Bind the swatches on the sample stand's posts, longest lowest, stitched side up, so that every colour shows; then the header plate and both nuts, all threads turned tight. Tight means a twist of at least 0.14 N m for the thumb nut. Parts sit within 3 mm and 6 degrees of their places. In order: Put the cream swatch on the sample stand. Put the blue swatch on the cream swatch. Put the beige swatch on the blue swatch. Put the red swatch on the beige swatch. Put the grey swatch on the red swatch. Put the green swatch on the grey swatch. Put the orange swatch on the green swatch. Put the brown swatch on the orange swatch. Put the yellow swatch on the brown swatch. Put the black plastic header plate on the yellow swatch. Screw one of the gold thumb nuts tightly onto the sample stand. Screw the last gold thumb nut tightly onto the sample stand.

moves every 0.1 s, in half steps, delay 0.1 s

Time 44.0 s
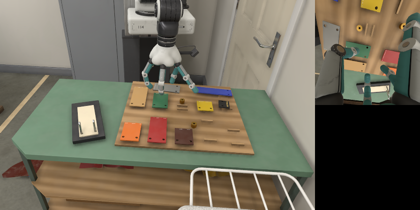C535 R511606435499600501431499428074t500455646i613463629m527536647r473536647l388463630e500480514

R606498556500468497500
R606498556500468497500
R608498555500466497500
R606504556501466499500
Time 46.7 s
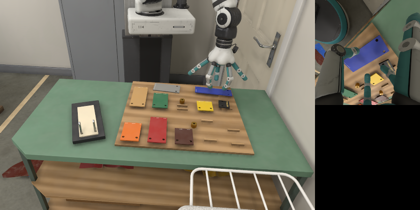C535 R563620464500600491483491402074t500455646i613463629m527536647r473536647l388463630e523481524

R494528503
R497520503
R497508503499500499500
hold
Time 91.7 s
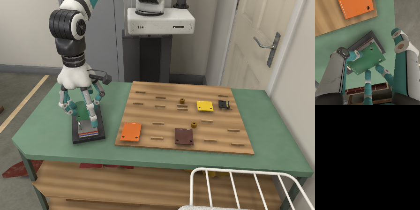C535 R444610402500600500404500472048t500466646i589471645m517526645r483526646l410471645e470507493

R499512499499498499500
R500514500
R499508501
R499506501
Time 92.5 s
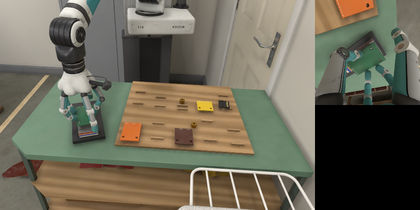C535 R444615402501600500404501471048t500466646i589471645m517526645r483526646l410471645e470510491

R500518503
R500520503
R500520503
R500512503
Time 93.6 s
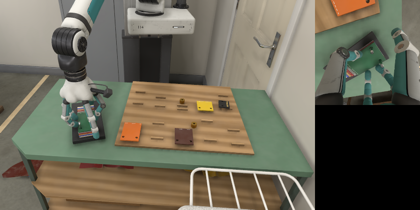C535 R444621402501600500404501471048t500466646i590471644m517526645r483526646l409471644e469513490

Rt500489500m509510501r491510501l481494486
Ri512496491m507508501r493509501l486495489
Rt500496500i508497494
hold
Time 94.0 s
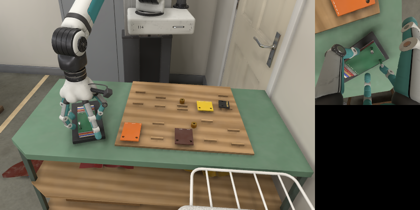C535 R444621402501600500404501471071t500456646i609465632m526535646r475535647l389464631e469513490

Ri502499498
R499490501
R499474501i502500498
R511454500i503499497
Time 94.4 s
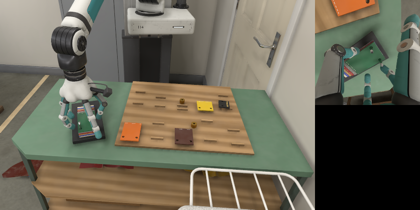C535 R444620402501600500404501471074t500455646i611464631m527536647r474537647l387463629e469513490

R533436499500498500500
R562438496500500500500
R591460494501506501500
R603488493501516501500
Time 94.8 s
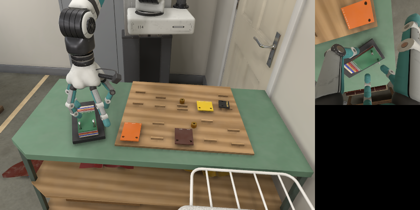C535 R453608401501600499404501471074t500455646i612464630m527536647r474537647l387463629e474506492

R604510490500530500500
R589524492500536500500
R571530496500536500500
R548526498500528500500
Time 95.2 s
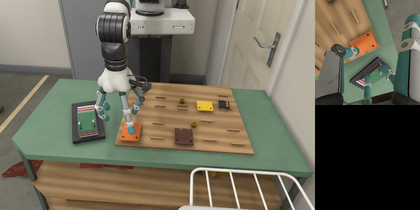C535 R475611398500600500400500493074t500455646i612463630m527536647r474537647l387463629e484505491

R528516498499518499500
R514508500499510499500
R504504502
hold
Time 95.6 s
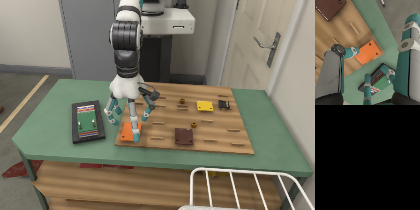C535 R481615398500600500400500506074t500455646i612463630m527536647r474537647l387463629e487507490

hold
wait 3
R497498503
hold
hold
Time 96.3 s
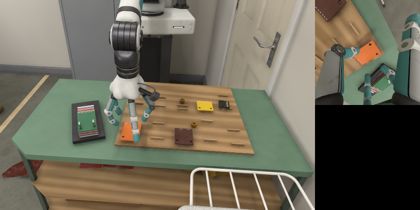C535 R481615398500600500400500506074t500455646i612463630m527536647r474537647l387463629e487508489

hold
R500512503
R500528503500502500500
R500540503
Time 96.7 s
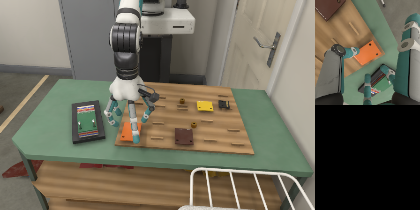C535 R480617398500600500400500506074t500455646i612463630m527536647r474537647l387463629e487508489

R499546501
R499538501
R499522501
R498508504
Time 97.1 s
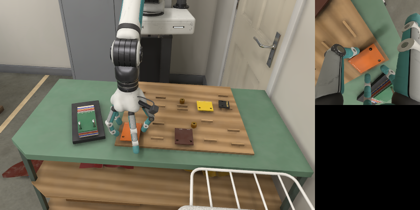C535 R480626398500600500400500507074t500455646i612463630m527536647r474537647l387463629e487513487

hold
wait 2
Rt500501500i501500499m499499500r501498500
Rt500505500m497496500r503495500
Rt500508500m495493500r505493500
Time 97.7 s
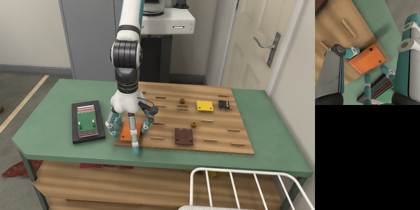C535 R480627398500600500400500507072t500456646i612464630m526535647r474536647l387463629e487513486

Rt500510500m493492500r506491500
Rt500510500m493491500r507491500
Rt500505501m493491500
Rt500503499i501500499m498497499r503496498l501500501
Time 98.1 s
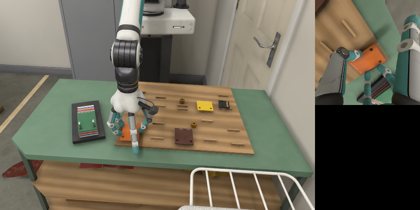C535 R480626398500600500400500507051t500467647i611464631m519527647r480527647l387463629e487513486

Rt500505497i499500501m498496497r503495497l505502504
R501500501t500507497i496501503m497495497r503495497l506502505
R500484503t500508497i494502505m497494497r503494497l506502505
R499460501i494502505l506502505
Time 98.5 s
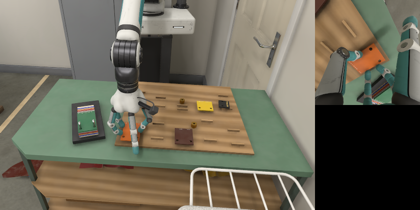C535 R480626398500600500400500507049t500466646i608465634m518527646r482526646l392465633e487513486

R491428503i494502505l506502505
R480408505i494502504l506502504
R445416509i496501502l506502504
R409444509501494499500i498501501l506502504
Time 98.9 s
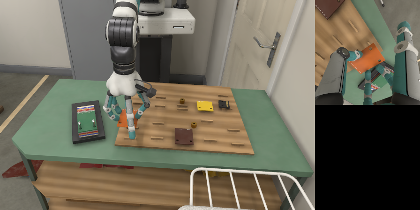C535 R477610398500600499400500507048t500466646i600467640m517526646r483526646l399467638e486506490

R389476511501482499500i495502503l507502504
R388500513500470500500i493502504l507502504
R405514510500462500500l506502503
R426520510500462500500i496501502l505502503
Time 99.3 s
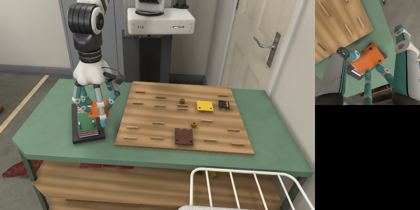C535 R454606401501600500401501490048t500466646i594469643m517526646r483526646l407470643e476504493

R450518506500474500500i497501501
R472510505500484503500
R489504503500492503500i497501501l501500500
R497500503
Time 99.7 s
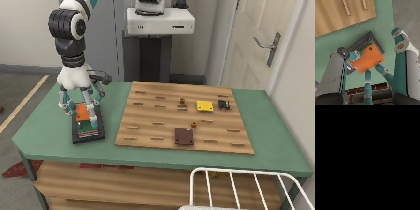C535 R444610402500600500404500472048t500466646i590470644m517526646r483526646l411471645e471508492

hold
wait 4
R501498501
hold
R501498501
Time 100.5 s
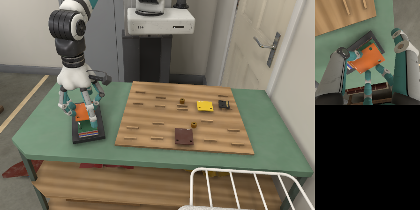C535 R444610402500600500404500472048t500466646i589471645m517526646r483526646l411471645e470508492

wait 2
R500504503
R499510501499500499500
R499512501
R499510501
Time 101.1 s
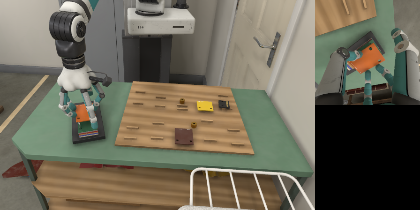C535 R444612402501600500404500472048t500466646i589471645m517526646r483526646l411471645e470509492

R501508501
R501508501
R500510503
R500510503
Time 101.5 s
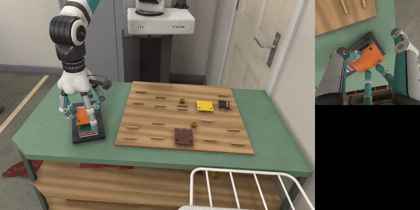C535 R444614401501600500404501472048t500466646i589471645m517526646r483526646l411471645e470510491

R500512503
R501516501
R501518501
R500516503
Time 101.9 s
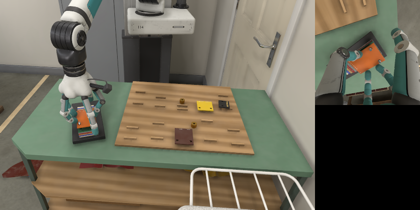C535 R444617401501600500404501472048t500466646i589471645m517526646r483526646l411471645e470512490

R500508503
hold
hold
Rm498495498
Rt500504498i506498497m501498499r499498499l494498497
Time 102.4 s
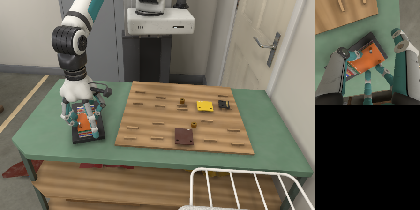C535 R444620401501600500404501472048t500466646i589471645m517526646r483526646l411471645e470513490

Rt500495499i516495491m506505500r494505500l487496492
Rt500489500i518494489m509509501r491509501l480494487
Rt500489501i515495490m508510501r492510501l486496491
Ri510497491l491497493
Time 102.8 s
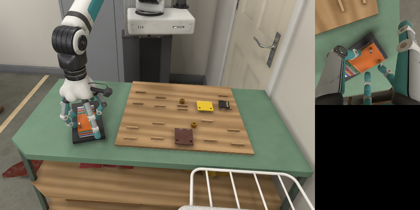C535 R444620401501600500404501472064t500459646i605466636m523532646r477532646l396466636e470513490

Rm502503500l494498495
Ri504499496r499501500
R500496503i504499496
R500482503
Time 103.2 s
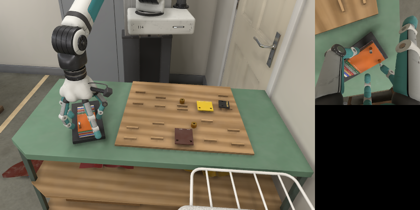C535 R444620401501600500404501472074t500455647i609464632m526536647r474536646l388464630e470513490

R504464502
R530448499500496500500
R558440497500494500500
R588454494500496500500
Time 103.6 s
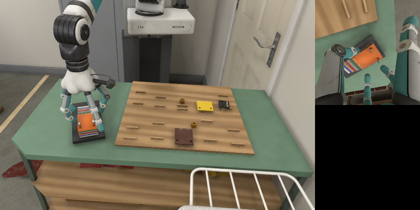C535 R448611401501600500405501470074t500455647i610465632m526536647r474536646l387464629e471509491

R606474493
R616490492500504500500
R616496492500510500500
R613498491500518500500
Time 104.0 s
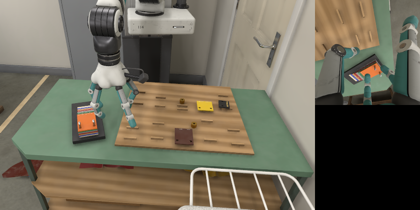C535 R472607398500600500404500471074t500455647i610465632m526536647r474536646l387464629e482504492

R613498491500524500500
R615498493501526499500
R613500491501526499500
R609512493500524500500
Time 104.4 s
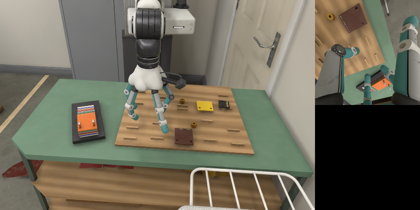C535 R498607396500600500401500489074t500455647i610465632m526536647r474536646l387464629e493505491

R603520493499520499500
R585526494499516499500
R562528496499512499500
R540524498499508499500
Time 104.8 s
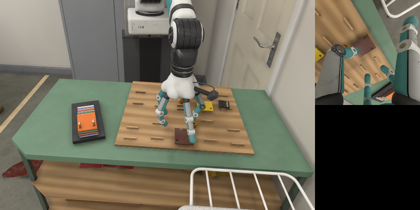C535 R519612394500600500400500504074t500455647i610465632m526536647r474536646l387464629e503511488

R520514500
R507504502500502500500
hold
hold
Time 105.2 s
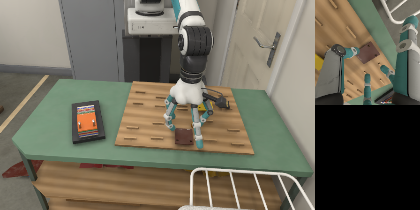C535 R523615393500600500400499507074t500455647i610465632m526536647r474536646l387464629e507515487

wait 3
R496498501
hold
R496498501
hold
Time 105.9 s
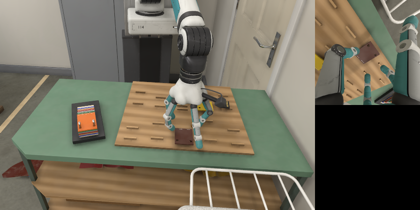C535 R523615393500600500400500507074t500455647i610465632m526536647r474536646l387464629e506515487

hold
R497512503
R497528503
R497542503
R497546503
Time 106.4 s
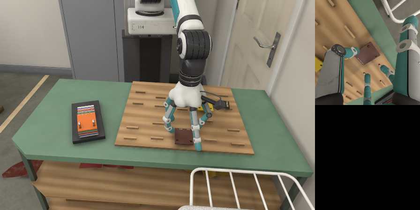C535 R523618393500600500400500507074t500455647i610465632m526536647r474536646l387464629e506516486

R497538503
R499522501
R499508501
hold
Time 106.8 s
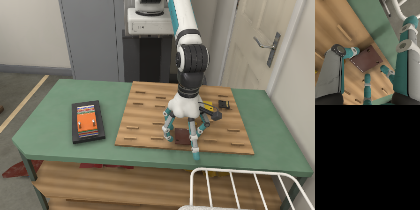C535 R523627393500600500400500507074t500455647i610465632m526536647r474536646l387464629e507521484

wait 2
Rt500502500i503499497m499499500r501499500
Rt500505500m497496500r503496500
Rt500508500m495493500r505493500
Rt500510500m494491500r506492500
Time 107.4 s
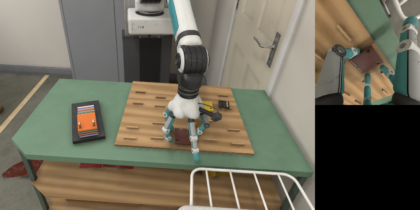C535 R523627393500600500400500507070t500457647i609465632m525535646r474535646l387464629e507521484

Rt500511500m493491500r507491500
Rt500501500m499499500r503496500
Rt500502499m499498499r501499499l501500501
Rt500503498i500500499m498497498r501497498l504501504
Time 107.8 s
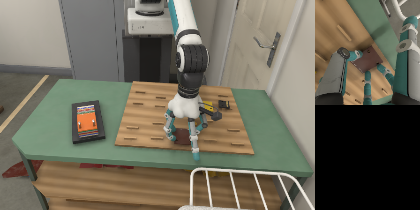C535 R523626393500600500400500507052t500467647i609465632m520528647r480528647l387464629e507520484

R497498503t500505498i497501502m498496498r502497498l506502505
R498484504t500505498i495501504m498496498r502496498l507502506
R497462503t500505498i496501503m498496498l506502505
R482432504i498501502l506502505
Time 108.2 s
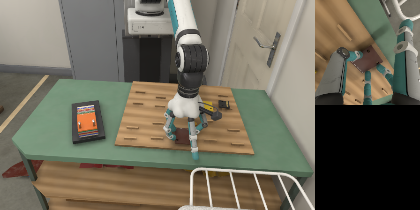C535 R523625393500600500400500507051t500467646i604466637m519528646r481528646l393465634e507520485

R460410505i499501501l506502505
R431416505
R405438508i499500500
R389468509501496499500
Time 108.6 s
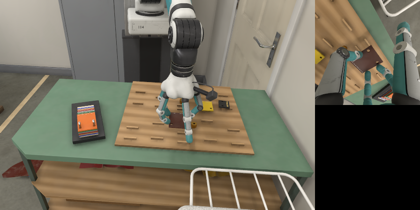C535 R514609394500600500400500507050t500467646i601468639m519527645r481527645l399467639e502510489

R382486510500490500500
R380496510500482500500i495501503
R380498510500478500500i494502504
R380500510500476500500
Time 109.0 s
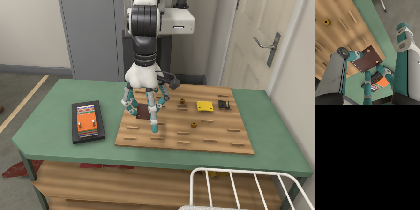C535 R489605396500600500400500499050t500467646i599468640m519527645r481527645l400468640e491504491

R381498511500474500500
R384504511500478500500
R389510509501482501500
R405516508500486503500
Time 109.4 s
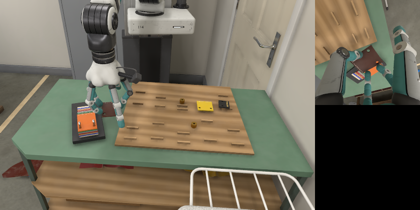C535 R463605398501600500402501481050t500467646i594470644m519527645r481527645l400468640e479505492

R426518507499490501500
R453516506500494500500
R473510504500496500500
R489504503
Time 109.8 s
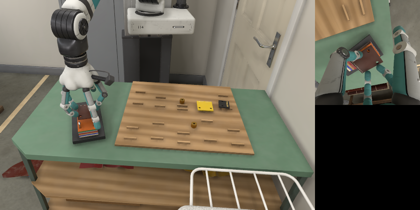C535 R446609400501600501404501473050t500467646i593470644m519527645r481527645l400468640e471509491

hold
hold
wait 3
R503498503
R504498502
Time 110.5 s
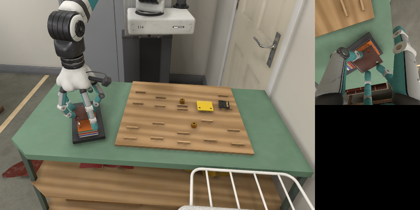C535 R444610400501600500404501472050t500467646i593470644m519527645r481527645l400468640e470510491

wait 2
R500498503
hold
R500506503
R499512501
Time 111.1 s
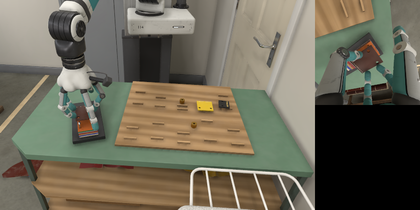C535 R445610400501600500404501472050t500467646i593470644m519527645r481527645l400468640e471510491

R499512501
R500508503
R501508504
R501508501
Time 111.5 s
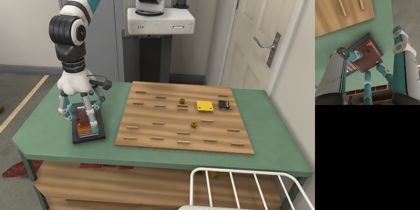C535 R445613400501600500404501472050t500467646i593470644m519527645r481527645l400468640e470511490

R500510500
R500512503
R500512503
R500512503
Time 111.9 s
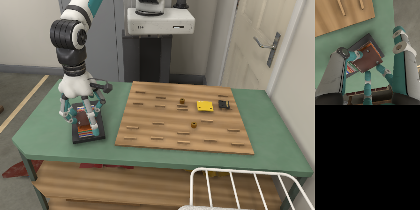C535 R445616400501600500404501472050t500467646i593470644m519527645r481527645l400468640e470512490

R500512503
R500510503
R501506501
hold
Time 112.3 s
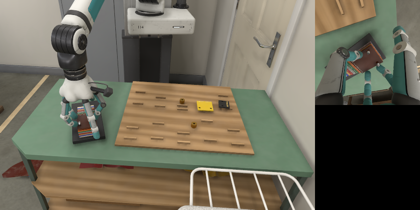C535 R445619400501600500404501472050t500467646i593470644m519527645r481527645l400468640e470514489

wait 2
Rt500504498i502499498m499497499r501498499l499500499
Rt500498499i509497494m503502500r497502500l494498495
Rt500491501i512496492m506507501r494507501l493498494
Rt500488501i515495488m507509501r493509501l491497492
